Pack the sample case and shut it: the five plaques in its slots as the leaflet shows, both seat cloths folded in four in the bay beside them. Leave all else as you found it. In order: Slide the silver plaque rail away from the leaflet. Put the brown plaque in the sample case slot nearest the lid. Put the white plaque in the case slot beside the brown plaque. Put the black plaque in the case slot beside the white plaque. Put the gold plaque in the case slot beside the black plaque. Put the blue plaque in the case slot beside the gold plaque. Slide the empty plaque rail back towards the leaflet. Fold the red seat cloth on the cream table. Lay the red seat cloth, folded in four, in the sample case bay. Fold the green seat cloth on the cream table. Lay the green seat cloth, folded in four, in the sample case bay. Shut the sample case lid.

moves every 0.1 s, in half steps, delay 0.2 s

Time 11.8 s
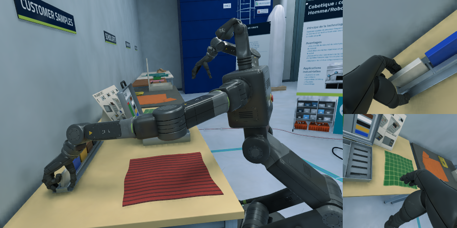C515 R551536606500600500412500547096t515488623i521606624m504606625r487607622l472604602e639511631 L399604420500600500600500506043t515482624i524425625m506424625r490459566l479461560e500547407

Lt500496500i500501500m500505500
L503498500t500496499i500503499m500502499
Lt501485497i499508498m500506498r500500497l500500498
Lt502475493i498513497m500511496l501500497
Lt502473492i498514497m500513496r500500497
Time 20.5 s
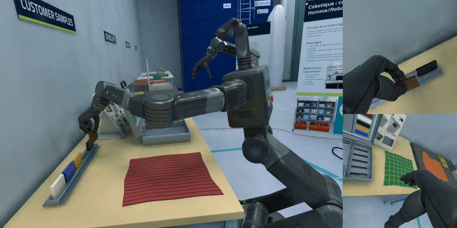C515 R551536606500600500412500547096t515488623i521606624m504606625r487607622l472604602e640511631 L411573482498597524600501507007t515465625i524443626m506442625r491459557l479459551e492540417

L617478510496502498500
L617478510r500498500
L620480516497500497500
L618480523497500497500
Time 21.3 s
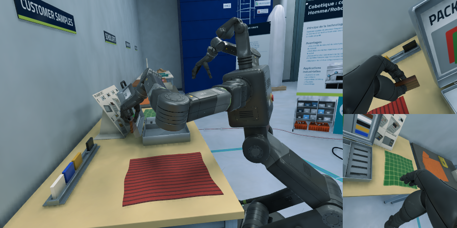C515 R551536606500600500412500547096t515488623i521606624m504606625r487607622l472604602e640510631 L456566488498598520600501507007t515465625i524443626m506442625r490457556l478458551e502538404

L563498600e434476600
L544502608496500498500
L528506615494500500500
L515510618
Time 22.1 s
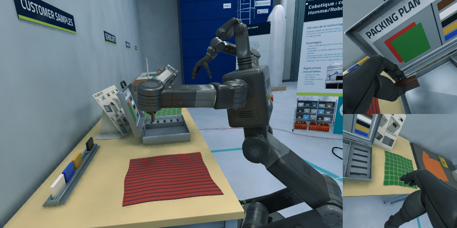C515 R551536606500600500412500547096t515488623i521606624m504606625r487607622l472604602e639510631 L474568528499599513600500507007t515465625i524443626m506442625r490457556l478458551e482533443

L480514612499500501500
L477514612499500501500
L477514612499500501500
L477514612499500501500
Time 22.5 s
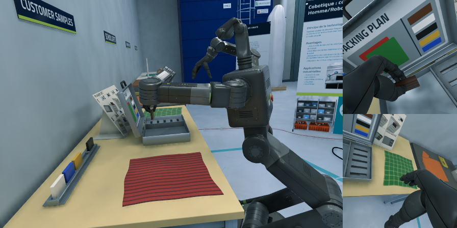C515 R551536606500600500412500547096t515488623i521606624m504606625r487607622l472604602e640510631 L470571550500599511600500506007t515465625i524443626m506442625r490457556l478458551e481532466

L477514612499500501500e531502609
L477514609499502501500e540500607
L480512594
L484508571500500500500
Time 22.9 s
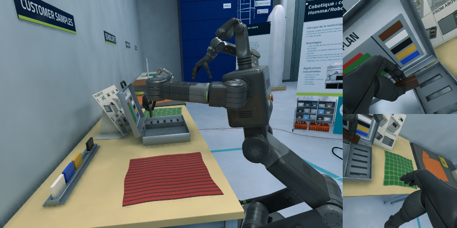C515 R551536606500600500412500547096t515488623i521606624m504606625r487607622l472604602e640510631 L466575573500600509600500506007t515465625i524443626m506442625r490457556l478458551e485533488

L489504542
L493498517
hold
hold
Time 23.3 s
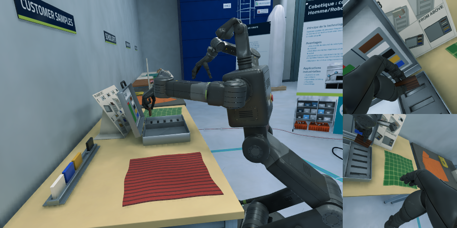C515 R551536606500600500412500547096t515488623i521606624m504606625r487607622l472604602e639510631 L464577586500600508600500506007t515465625i524443626m506442625r490457556l478458551e493533504

L500498497
L501500499
L500516500501498501500
L499534499501494501500
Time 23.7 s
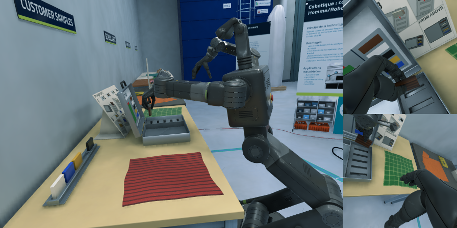C515 R551536606500600500412500547096t515488623i521606624m504606625r487607622l472604602e639510631 L463576586500600508600500506007t515465625i524443626m506442625r490457556l478458551e493534504

L499546499500492500500
L499544499500492500500
L500536500
L501526499
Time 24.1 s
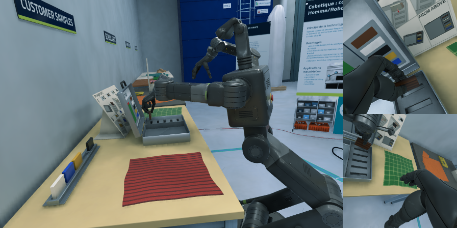C515 R551536606500600500412500547096t515488623i521606624m504606625r487607622l472604602e639510631 L463583587499600509600500510007t515465625i524443626m506442625r490457556l478458551e493537505

L500516503501498501500
L501510504
L500506500508500500500
L502504493517500501500e480504469
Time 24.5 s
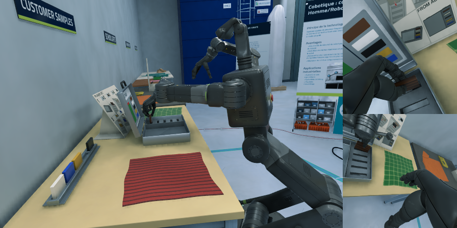C515 R551536606500600500412500547096t515488623i521606624m504606625r487607622l472604602e639510631 L463589588498600509599501512007t515465625i524443626m506442625r490457556l478458551e494540506

L501506486525500501500
L502510482525500501500
L502516485517500501500
L502520490t502489497i499507498m499505498
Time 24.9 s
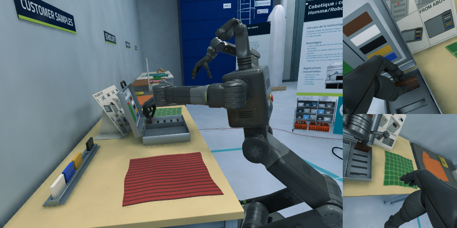C515 R551536606500600500412500547096t515488623i521606624m504606625r487607622l472604602e639510631 L463590587498598520599500512007t515465625i524443626m506442625r490457556l478458551e491542501

L502516493t501496499i500502499m500502499
L502508496t500501500i500499500m500499500
L500500497t500501500
Lt500501500i499498500m500498500
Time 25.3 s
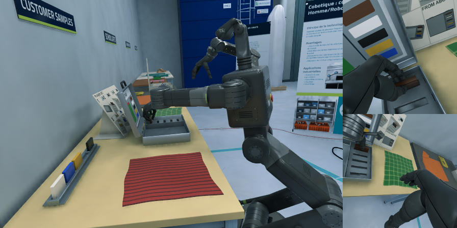C515 R551536606500600500412500547096t515488623i521606624m504606625r487607622l472604602e639511631 L463594585497597525599499512008t515466625i524443626m506442625r490457556l478458551e488545496

Lt500502500i500497500m500497500
Lt500505500i500493500m500495500r500501501l500501501
Lm500497500r500500503
Lt500502500i500497500r500502506l500501504
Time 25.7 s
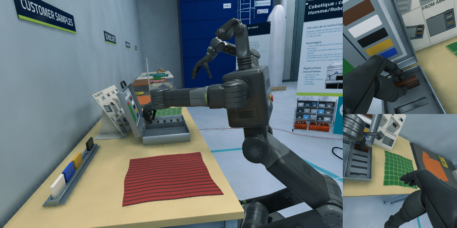C515 R551536606500600500412500547096t515488623i521606624m504606625r487607622l472604602e639510631 L463594585498597525599499512014t515468625i524440626m506439625r490457556l478458551e488545496

Li500500499r500501503
L500498494r500503504l501501506
Lr500501505
Ll501501504
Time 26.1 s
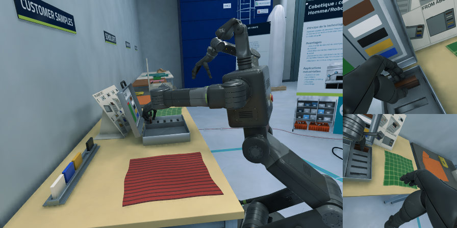C515 R551536606500600500412500547096t515488623i521606624m504606625r487607622l472604602e639510631 L463594585498597525599499512020t515471625i524436626m506436625r490459561l478460555e489545496

Lr500500502l500500502
Lr500500501l500500501
hold
L501486499
L501464499
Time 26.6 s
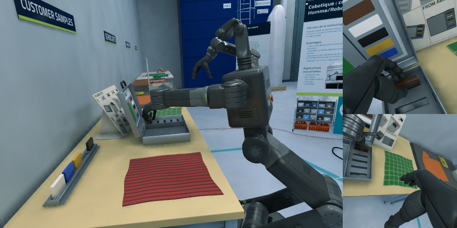C515 R551536606500600500412500547096t515488623i521606624m504606625r487607622l472604602e639510631 L463594585498597525599499512020t515471625i524436625m506436625r490460566l479461559e488545496

L502444493t500504500i500496500m500495500
L505434482e494464487
L512446457e484468461
L521466422e474480429
